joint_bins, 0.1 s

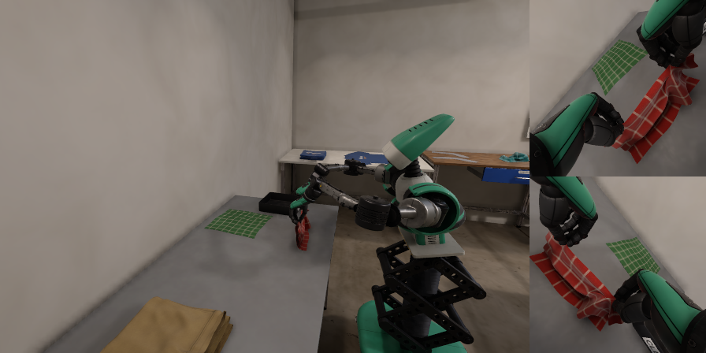R joints 100 44 -80 108 66 -74 48, 562 -83 120, -5 0 -100, 95 30 -5, 0, tips 14 46 122, 17 59 126, 4 51 124, -13 49 122, -28 51 109. L joints 117 43 -99 107 74 -66 52, 564 83 120, -5 3 -100, -96 29 6, 0, tips 15 -46 122, 19 -57 125, 4 -53 124, -12 -51 122, -27 -52 110. Torso joints 167. Base. Camera 447 1224 681, 23 -93 -29, -97 -24 -1

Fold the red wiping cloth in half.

126 124 127 120 129 129 124 0 128 128 128 128 128 128 128 128 128 128 128 128 128 128 128 125 124 128 119 130 130 123 0 128 128 128 128 128 128 128 128 128 128 128 128 128 128 128 128 128 128 128
